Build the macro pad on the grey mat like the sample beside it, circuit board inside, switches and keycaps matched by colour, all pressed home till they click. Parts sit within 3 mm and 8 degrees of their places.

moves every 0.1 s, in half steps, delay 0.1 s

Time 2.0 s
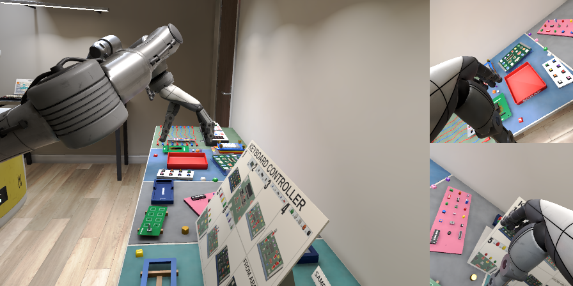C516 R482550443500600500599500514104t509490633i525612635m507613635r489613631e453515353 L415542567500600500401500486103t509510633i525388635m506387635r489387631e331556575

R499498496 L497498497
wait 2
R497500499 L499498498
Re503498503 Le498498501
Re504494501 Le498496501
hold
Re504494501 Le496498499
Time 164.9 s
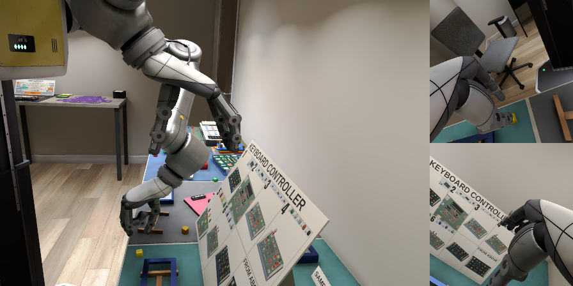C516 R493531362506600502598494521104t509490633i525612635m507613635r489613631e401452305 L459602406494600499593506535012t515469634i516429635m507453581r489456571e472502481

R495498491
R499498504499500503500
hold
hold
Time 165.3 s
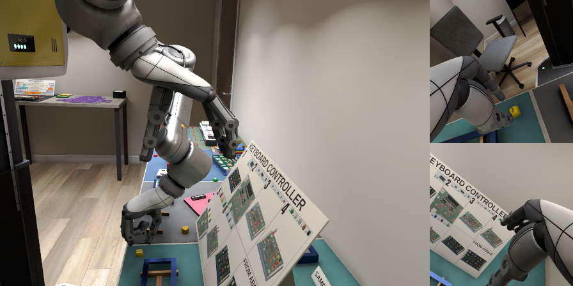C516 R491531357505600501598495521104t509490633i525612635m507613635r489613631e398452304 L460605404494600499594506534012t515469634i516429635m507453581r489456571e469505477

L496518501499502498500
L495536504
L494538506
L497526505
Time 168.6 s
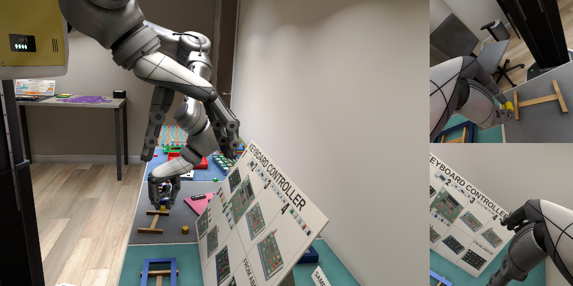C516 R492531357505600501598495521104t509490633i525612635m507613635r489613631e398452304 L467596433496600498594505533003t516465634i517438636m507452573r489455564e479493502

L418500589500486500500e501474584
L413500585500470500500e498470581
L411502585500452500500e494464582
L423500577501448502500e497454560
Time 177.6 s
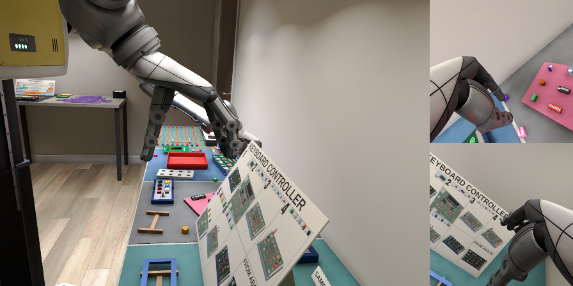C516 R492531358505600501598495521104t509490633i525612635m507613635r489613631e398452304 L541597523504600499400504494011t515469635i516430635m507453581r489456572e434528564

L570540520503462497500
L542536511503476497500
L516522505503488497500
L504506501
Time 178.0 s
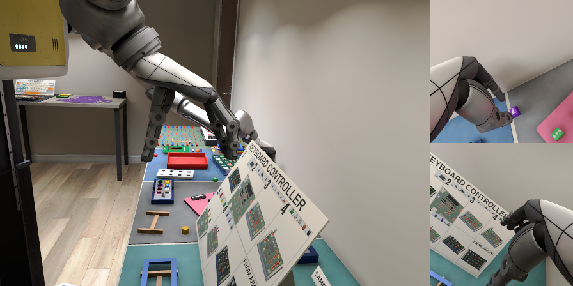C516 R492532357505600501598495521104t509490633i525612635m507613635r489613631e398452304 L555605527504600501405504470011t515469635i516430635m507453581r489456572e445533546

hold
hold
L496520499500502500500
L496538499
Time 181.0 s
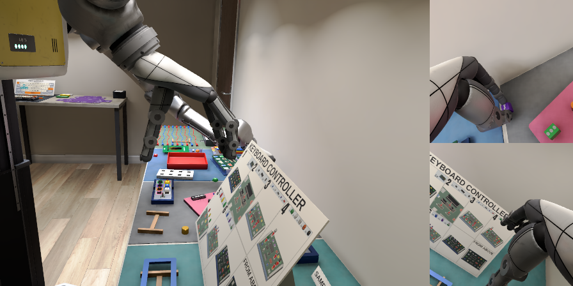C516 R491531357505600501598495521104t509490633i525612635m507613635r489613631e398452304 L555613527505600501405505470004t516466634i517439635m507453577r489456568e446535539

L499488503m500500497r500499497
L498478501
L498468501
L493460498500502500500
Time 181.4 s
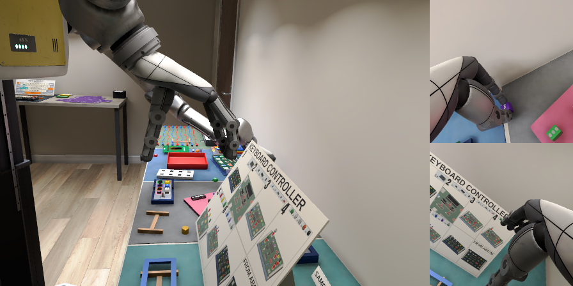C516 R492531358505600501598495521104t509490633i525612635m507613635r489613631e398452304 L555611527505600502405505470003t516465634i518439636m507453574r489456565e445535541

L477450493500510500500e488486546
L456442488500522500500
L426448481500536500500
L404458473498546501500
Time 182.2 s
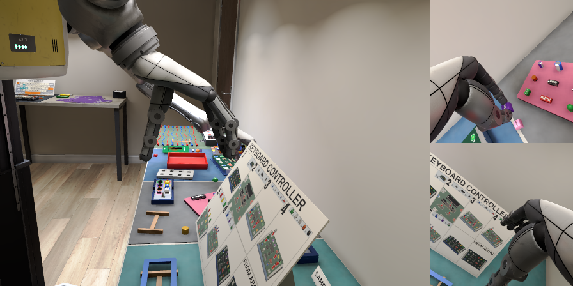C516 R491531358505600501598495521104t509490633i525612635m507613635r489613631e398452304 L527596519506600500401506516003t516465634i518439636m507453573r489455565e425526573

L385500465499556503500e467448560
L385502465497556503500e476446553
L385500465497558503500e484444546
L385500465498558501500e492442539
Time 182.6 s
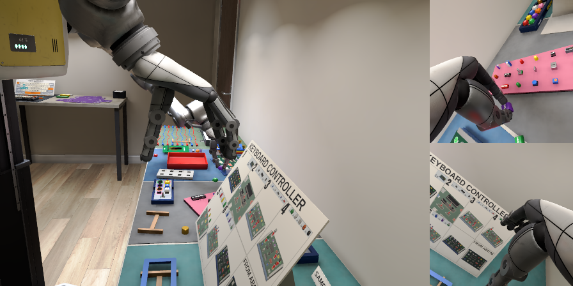C516 R491531358505600501598495521104t509490633i525612635m507613635r489613631e398452304 L504596512505600498415505553003t516465634i518439636m507453573r489455565e419516584

L385500465498556501500
L385500465499556503500
L385500465499556503500
L385500465499556503500
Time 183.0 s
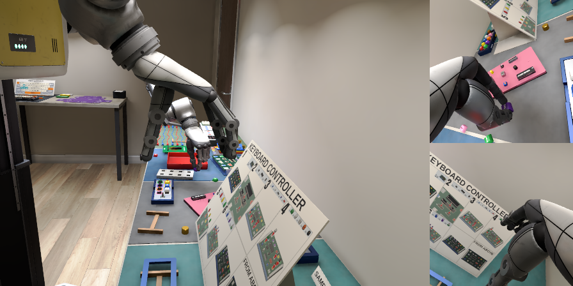C516 R491531358505600501598495521104t509490633i525612635m507613635r489613631e398452304 L481596505504600497442505581003t516465634i518439636m507453573r489455565e418506590

L387504466499556503500
L392508469499554503500
L416518476499542503500
L444526483499528503500
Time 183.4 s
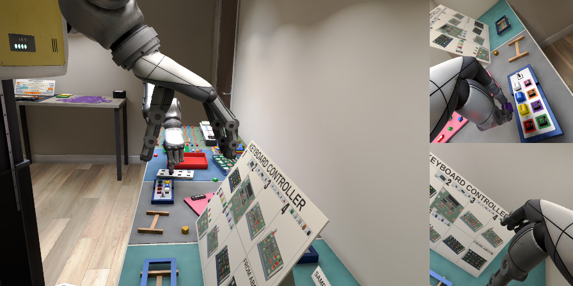C516 R491531358505600501598495521104t509490633i525612635m507613635r489613631e398452304 L459597498503600495476505597003t516465634i518439636m507453573r489455565e423499590

L471520491499514503500
hold
L496500501
hold
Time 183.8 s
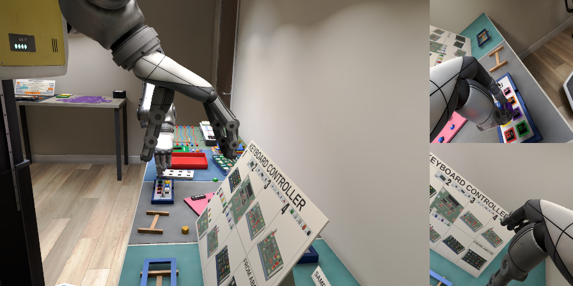C516 R492531358505600501598495521104t509490633i525612635m507613635r489613631e398452304 L454600496501600495485506599003t516465634i518439636m507453573r489455565e425500589

L497502499
L499514496502494499500
L498530494502490499500
L497532497502492499500
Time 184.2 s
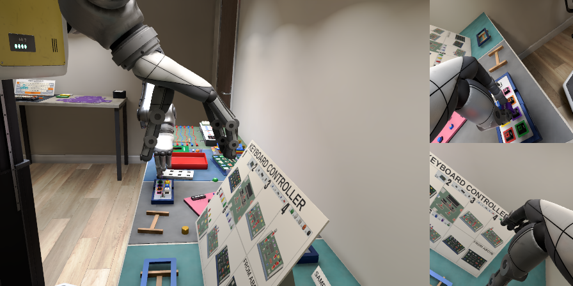C516 R492531358505600501598495521104t509490633i525612635m507613635r489613631e398452304 L454603496501600495482505598003t516465634i518439636m507453573r489455565e422504588

L497522499
L498510501499498498500
hold
hold
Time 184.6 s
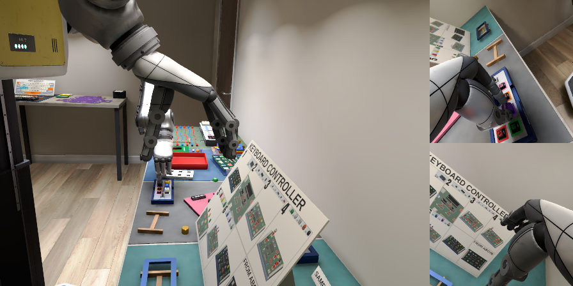C516 R491531358505600501598495521104t509490633i525612635m507613635r489613631e398452304 L454607496501600496480505598003t516465634i518439636m507453573r489455565e421507588

hold
Lt500498499i500503499
L497498503t500499500i500500501
L497496505t500501500i500499500
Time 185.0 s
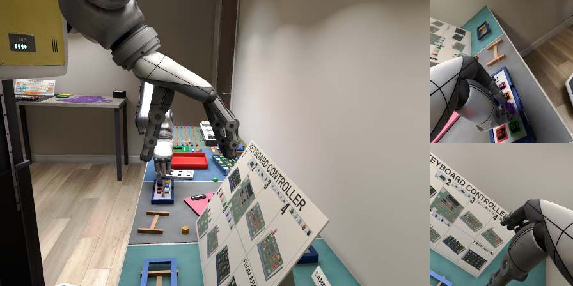C516 R491531358505600501598495521104t509490633i525612635m507613635r489613631e398452304 L454607496502600495479505598003t516465634i517438636m507453573r489455565e420507588

L499492503
L498486501t500502500i500500499
L498482501t500502500i500499499
Lt499504500i499496500
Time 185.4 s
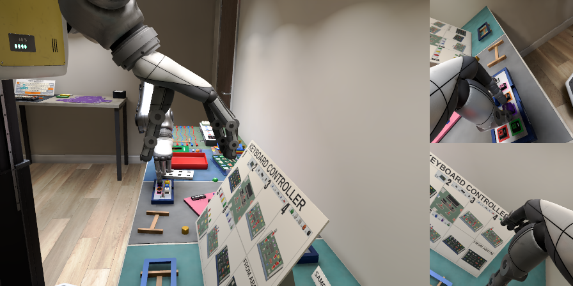C516 R491531358505600501598495521104t509490633i525612635m507613635r489613631e398452304 L454604496502600495479505598006t516467634i517437635m507453573r489455565e420505589

L498494501t500502500i499494500m500500502r500501503
Lm500501504r500501504
Lt500499500m500500505r500501505
Lt500497500i500502500m499500505r500500504
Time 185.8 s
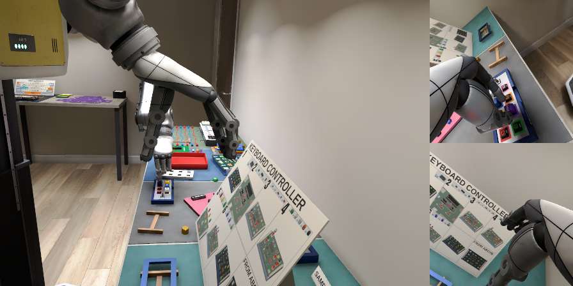C516 R491531358505600501598495521104t509490633i525612635m507613635r489613631e398452304 L454604496502600495479505598010t515469634i517431635m507453577r489457569e420505589

L499500498503500501500t501495500i500505500
L499500498505500503500t501495500
L500498500505500503500t501496500i501505500
Lt501496500i501505500
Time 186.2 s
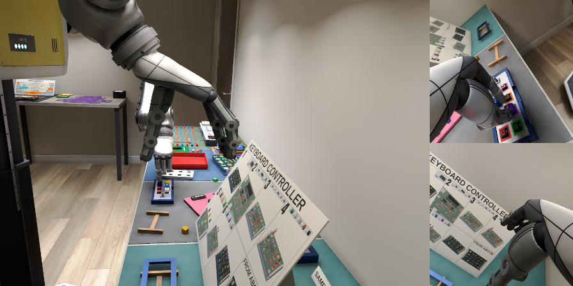C516 R491531358505600501598495521104t509490633i525612635m507613635r489613631e398452304 L454604496501600498479503598003t516464634i517436636m506453580r489456571e422505589

L498498501t501496500i501505500
L497500499t500496500i500505500
Lt500496500i500505500
L498502501t500496500
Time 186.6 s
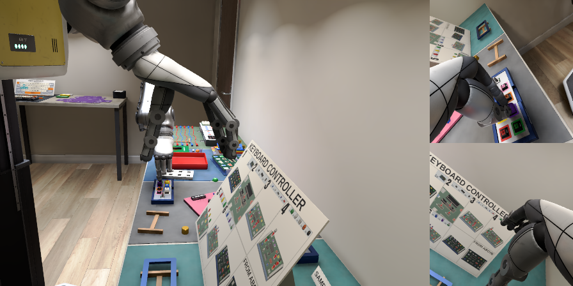C516 R491531358505600501598495521104t509490633i525612635m507613635r489613631e398452304 L454604496500600498479502598000t517459634i518442636m506453580r489456571e422505588

L498512501t501496500
L498522501t500498499i501505498
L498524501t501493498i502509497m501500498r500500498
L497524503t501489496i502512496m501500496r500500497
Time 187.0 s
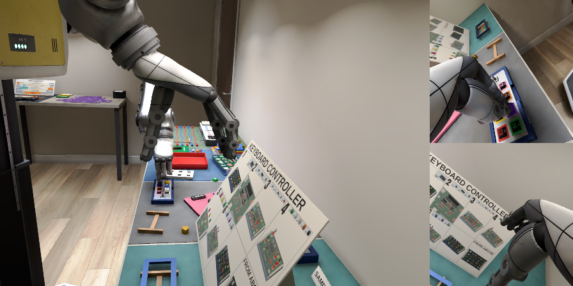C516 R491531358505600501598495521104t509490633i525612635m507613635r489613631e398452304 L454606496500600498480502598000t517458635i518444636m506453580r489456571e422506588

L497524503t501487496i502513495r500500497
L497522503t501488496m500500497r500500497
Lt501488496m500500497r500500497
Lt501487496m500500497r500500497
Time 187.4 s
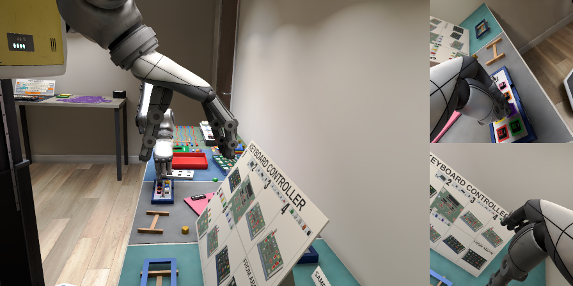C516 R491531357505600501598495521104t509490633i525612635m507613635r489613631e399452304 L454606496501600498480502598000t517458634i518446635m507453576r489456567e422507587

L497520505t501488496m500500497
L497504505t500493498i501505498m499500500r500500501
L497486505t499504499i499493500m500500504r500500504
L497474503t498511500i498486500m500500507r500500506
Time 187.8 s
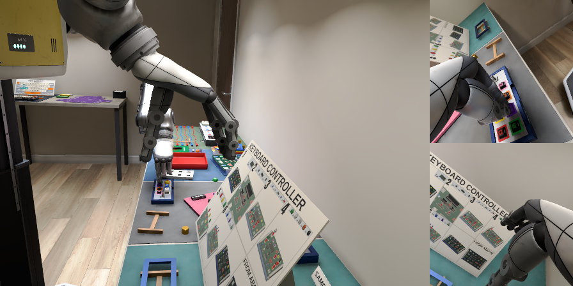C516 R491532357505600501598495521104t509490633i525612635m507613635r489613631e399452304 L454606496500600498480502598000t517457634i518444635m507453574r489456566e423506587

L496466506500498500500t498512500i498486500
L489460523500480500500i499490500
L484458546500460500500
L478470567499440498500e369510538
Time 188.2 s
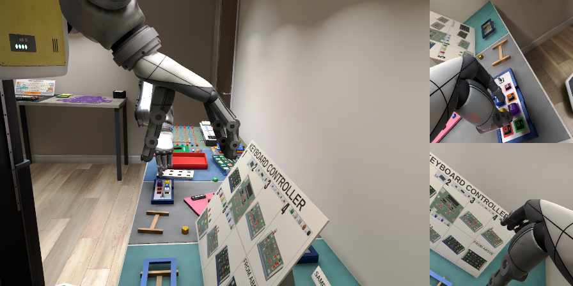C516 R492532358505600501598495521104t509490633i525612635m507613635r489613631e398452304 L453599499500600499471501596011t515469634i516430635m507453580r489456571e419503591

L478486577499428498500e345526527
L476498584499422498500
L475500589499420498500
L476500591501418497500
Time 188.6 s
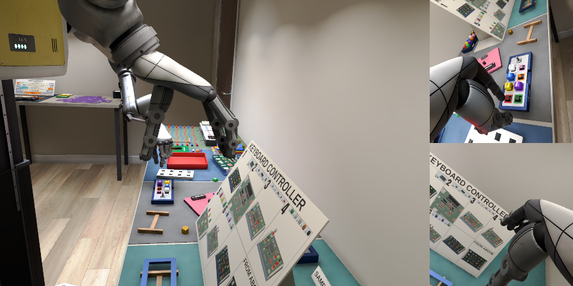C516 R491531358505600501598495521104t509490633i525612635m507613635r489613631e398452304 L449596515501600498429502570012t515469634i516430635m507453580r489456571e390506597

L476500591501416497500
L474500591503416497500
L474502591503418497500
L474502591503418497500
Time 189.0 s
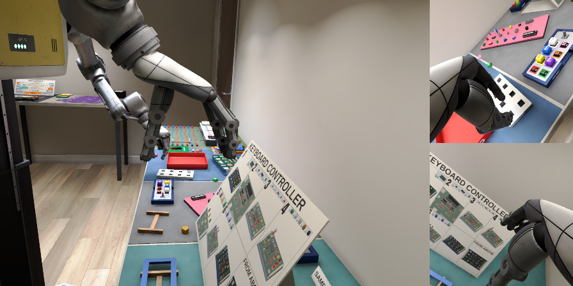C516 R491531358505600501598495521104t509490633i525612635m507613635r489613631e398452304 L444596536503600499401503513012t515469634i516430635m507453580r489456571e350516587

L476502591503418497500e408550421
L475500589504418499500e431550422
L475500589502418499500e450552422
L475500589502416499500e465556423
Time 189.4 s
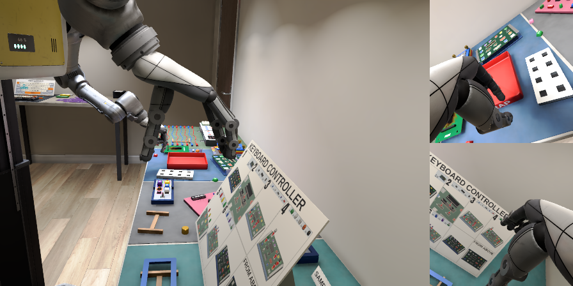C516 R491531358505600501598495521104t509490633i525612635m507613635r489613631e399452304 L440596552503600501407503463012t515469634i516430635m507453580r489456571e337523576

L476500591504416499500e486558427
L477502588504418499500e502560432
L476508586503418501500e519562437
L478520584503420501500e535564442
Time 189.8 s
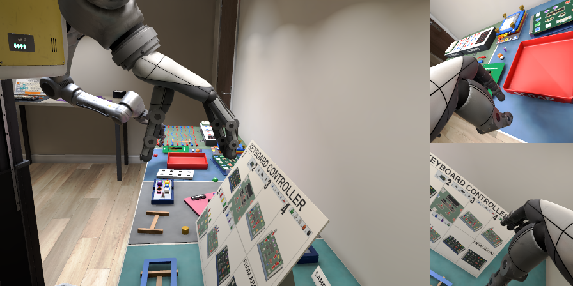C516 R491531358505600501598495521104t509490633i525612635m507613635r489613631e399452304 L435597572503600503448504414012t515469634i516429635m507453580r489456571e333536559

L478532584503424501500e546560449
L483540567504438501500e545550459
L486540547503456501500
L491528524503476501500
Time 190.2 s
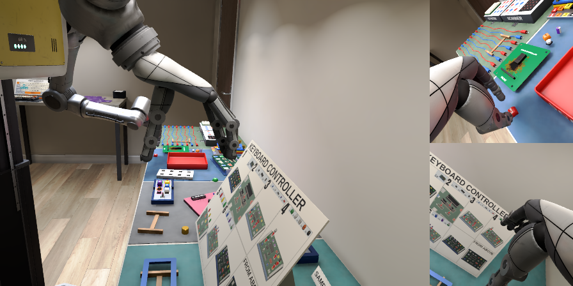C516 R492531358505600501598495521104t509490633i525612635m507613635r489613631e399452304 L432604586501600505489505401012t515469634i516429635m507453580r489456571e341546550

hold
hold
hold
hold
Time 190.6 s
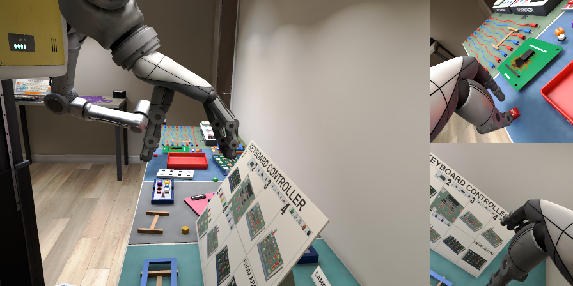C516 R491531358505600501598495521104t509490633i525612635m507613635r489613631e399452304 L431605587500600505493505400012t515469634i516429635m507453580r489456571e342547549

hold
L501500502
L501500502
hold
hold
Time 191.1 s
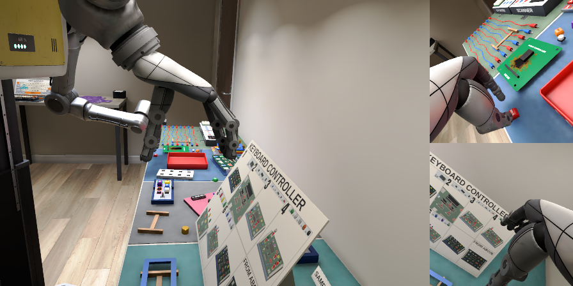C516 R491531358505600501598495521104t509490633i525612635m507613635r489613631e399452304 L432605587500600505493505400012t515469634i516429635m507453580r489456571e342547549

L496520499
L493538498500498500500
L493540498
L496528499
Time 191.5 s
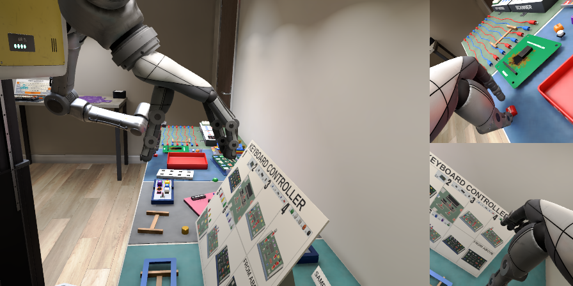C516 R491531358505600501598495521104t509490633i525612635m507613635r489613631e399452304 L431610587500600505494505400012t515469634i516429635m507453580r489456571e343548547

L497514499
hold
L498502501
hold
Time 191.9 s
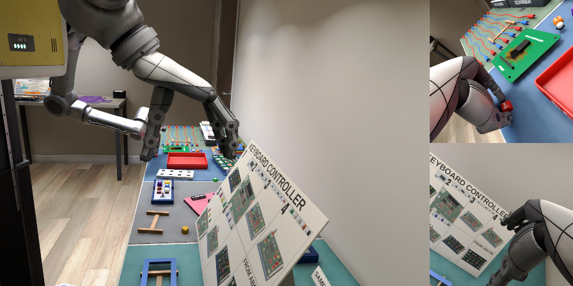C516 R491531357505600501598495521104t509490633i525612635m507613635r489613631e399452304 L431613587500600505494505400011t515469634i516429635m507453580r489456571e343549547

Lt500501501
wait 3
Lt500499500i500501500
Lt501495500i500504500
hold
Lt501495500i500504500
L499504503t501495500i500504500
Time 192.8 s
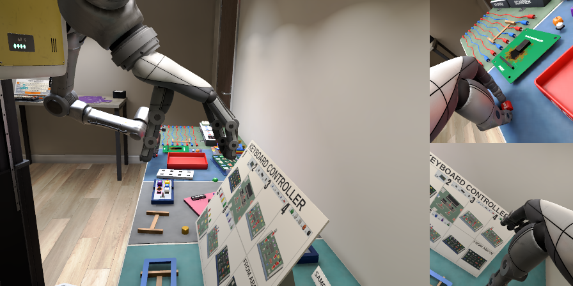C516 R491532357505600501598495521104t509490633i525612635m507613635r489613631e399452304 L431613587500600505494505400006t516465635i517433635m507453580r489456571e343549547

Lt501495500i501504500
Li501504500
Lt500496498i500503499
L499504503t500494498i500504499m500500497r500500497
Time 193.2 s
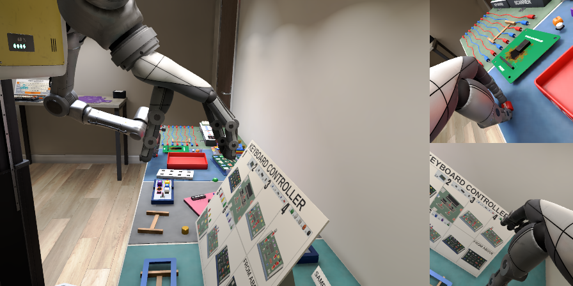C516 R491531357505600501598495521104t509490633i525612635m507613635r489613631e399452304 L431613587500600505494505400003t516464635i517436636m507453580r489456571e343549547

L499502503t501492498i501505498
L499496503m500500496r500500497
L498488501m500500497r500500497
L498480501m500500497e497494510
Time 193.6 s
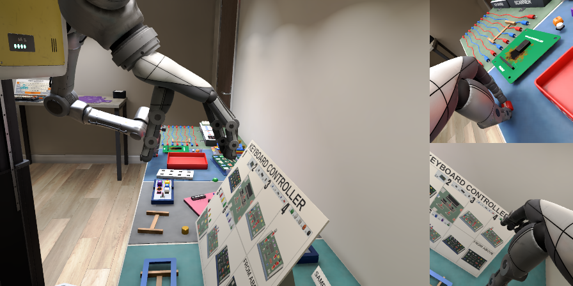C516 R491531358505600501598495521104t509490633i525612635m507613635r489613631e399452304 L431612587500600505494505400001t516462635i517436635m507453576r489456567e343549547

L498472501
L498466501m500500498r500499499
L498476501
hold
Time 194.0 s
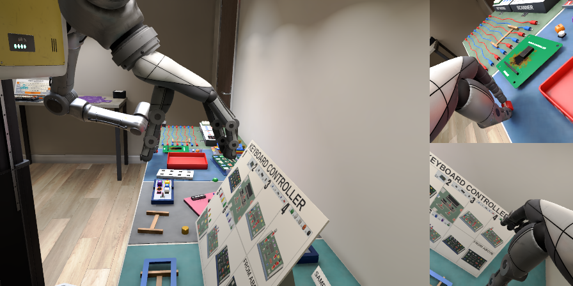C516 R491531358505600501598495521104t509490633i525612635m507613635r489613631e399452304 L431607587500600505494505400001t516462635i518436635m507453573r489456565e342548548

hold
hold
Le502508487
Le505522458
Le512534435
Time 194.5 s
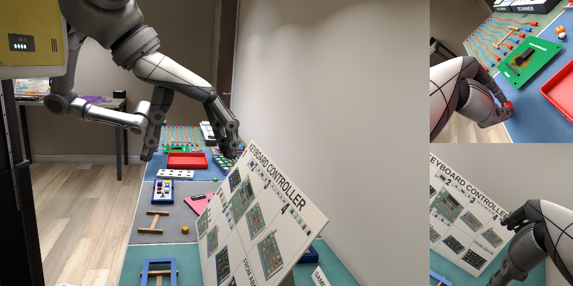C516 R491531358505600501598495521104t509490633i525612635m507613635r489613631e399452304 L431606587500600505494505400001t516462635i518436635m507453573r489455565e342549545

Le515536425
Le518530435
hold
hold
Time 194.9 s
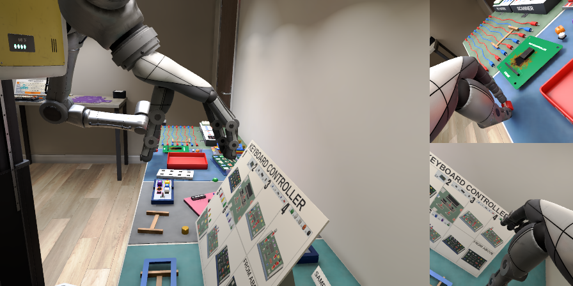C516 R491532357505600501598495521104t509490633i525612635m507613635r489613631e399452304 L431606587500600505494505400001t516462635i518436635m507453573r489455565e345555533

hold
L504474482502520499500e476482523
L514450459500544500500e454468539
L519448439500564500500e444456546
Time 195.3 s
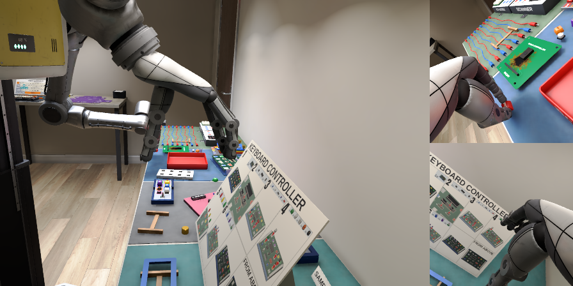C516 R491531358505600501598495521104t509490633i525612635m507613635r489613631e398452304 L431605586500600506490506401001t516462635i518436635m507453573r489455565e343554535

L524460427497576499500e445450550
L526476421497582499500e451444561
L525490420497584499500e463442572
L526498421497584499500e478442579
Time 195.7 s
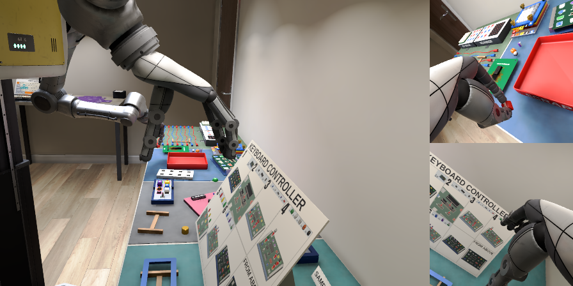C516 R491531357505600501598495521104t509490633i525612635m507613635r489613631e399452304 L436596572503600505443506418001t516462635i518436635m507453573r489455565e332544545

L526500421497584499500e496440588
L526500421497582499500e516440598
L526500421497584499500
L526500421498584501500
